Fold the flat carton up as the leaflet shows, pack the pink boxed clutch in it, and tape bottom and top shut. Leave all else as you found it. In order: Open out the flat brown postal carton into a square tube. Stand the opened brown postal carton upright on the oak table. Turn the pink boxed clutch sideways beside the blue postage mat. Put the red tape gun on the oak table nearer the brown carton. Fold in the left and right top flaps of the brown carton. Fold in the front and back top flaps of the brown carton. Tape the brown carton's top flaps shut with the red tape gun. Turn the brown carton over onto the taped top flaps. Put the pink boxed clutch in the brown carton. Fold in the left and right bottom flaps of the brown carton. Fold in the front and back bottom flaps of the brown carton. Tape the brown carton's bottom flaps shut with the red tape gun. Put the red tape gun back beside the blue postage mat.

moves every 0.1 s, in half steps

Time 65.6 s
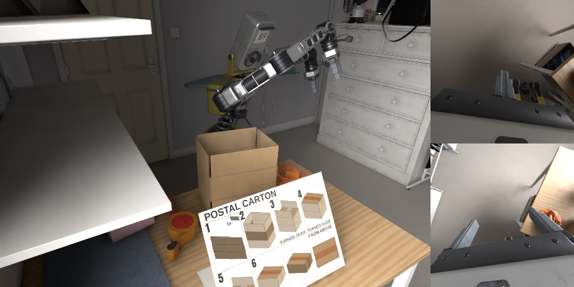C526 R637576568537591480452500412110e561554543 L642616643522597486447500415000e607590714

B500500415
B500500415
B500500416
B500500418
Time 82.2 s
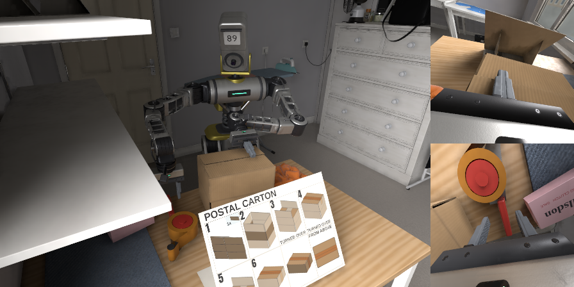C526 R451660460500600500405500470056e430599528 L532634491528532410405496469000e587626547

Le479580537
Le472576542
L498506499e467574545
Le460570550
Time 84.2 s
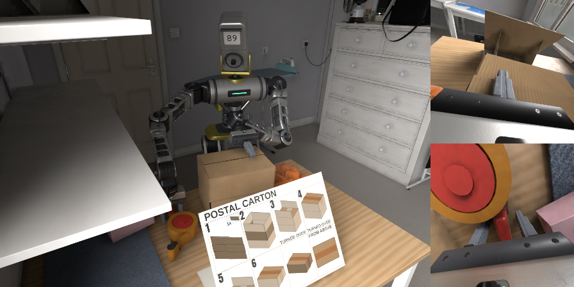C526 R451684459500600500405500469056e435611527 L531634491528532409405496469000e576650562

R498500499500500500460
R498500499500500500460
R500500500500500500462
hold
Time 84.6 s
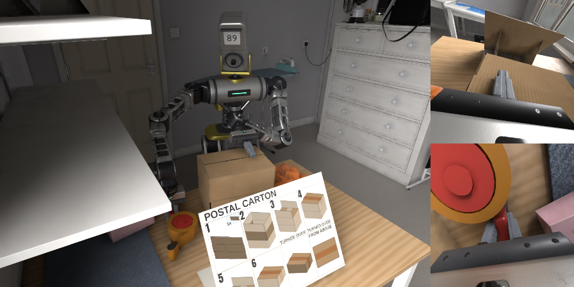C526 R451683459500600500405500469022e434611527 L531634491528532409405496469000e576650562

hold
R501488498
R501472498
R501440498e483464504
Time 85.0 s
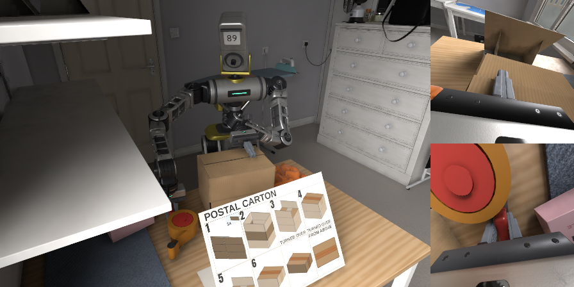C526 R451680460499600501405500469022e434609527 L531634491528532409405496469000e576650562

R500416497
R500418497
R501440498
R500468500
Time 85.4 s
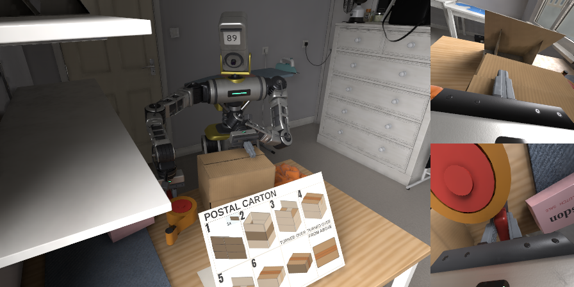C526 R451665459500600501405500469022e431602528 L532634491528532409405496469000e576650562

hold
hold
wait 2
R501498498497500497500
hold
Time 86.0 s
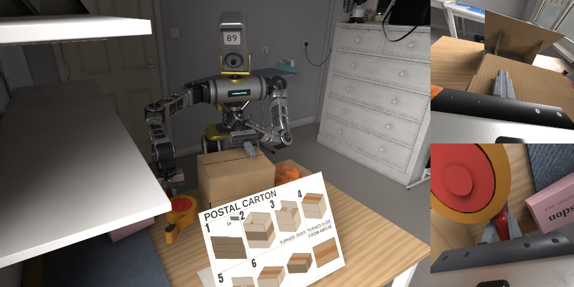C526 R451665459500600500405500469022e431601528 L532634491528532409405496469000e576650562

R500498497
hold
R501498498
hold
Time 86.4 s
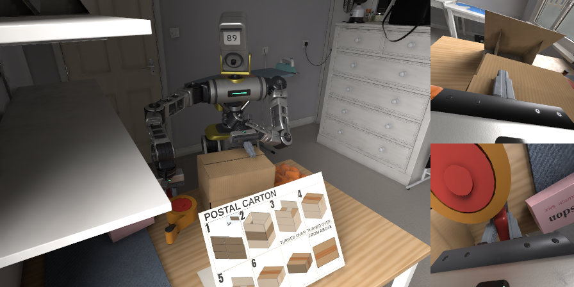C526 R451665459500600500405500469022e431602528 L532634491528532409405496469000e576650562

R500492497494498500500
R495460496478484505500
R495422496461470509500
R494400498452462514500
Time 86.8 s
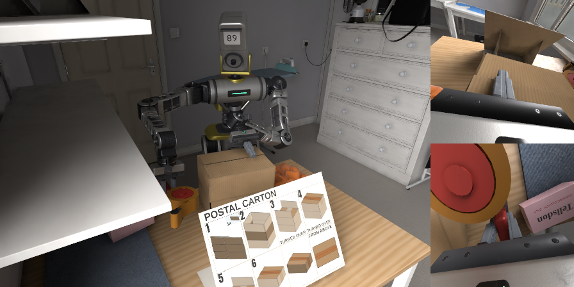C526 R450654459496598480411488456022e423598533 L532634491528532409405496469000e576650562

R497398497451460521500e442464550
R500402497454460527500e457470542
R503404500457460532500e468478535
R507404501459460536500e473482532
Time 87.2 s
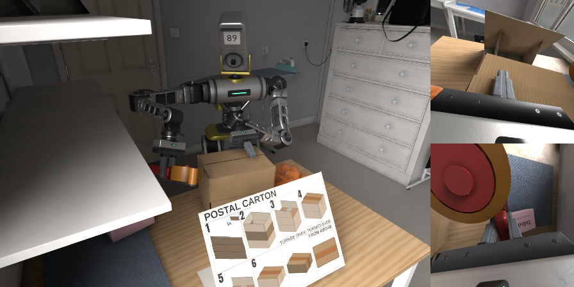C526 R450633458487583446434453442022e412592543 L532634491528532409405496469000e576650562

R513404503462460539500e480484527
R517406504465460541500e484486523
R517410504470458542500e486490520
R519414503471458544500e489486519
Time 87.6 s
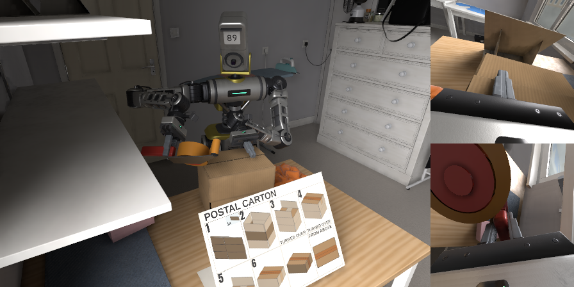C526 R454613459484562423473422443022e409589548 L532634491528532409405496469000e576650562

R519420503474458543500e488490521
R516432503475456545500
R510442501477456543500
R503456500475456542500
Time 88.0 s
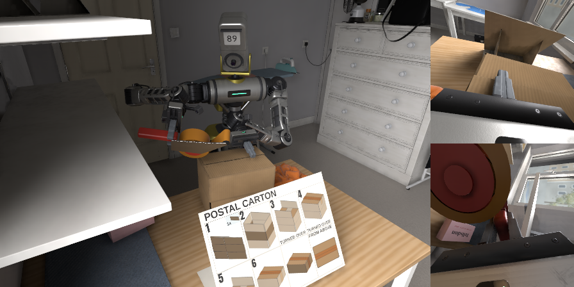C526 R457599460494542410520412457022e405588553 L532634491528532409405496469000e576651562

R497468497474456543500
R490484499473458545500
R483498501470460545500
R476510501467462545500
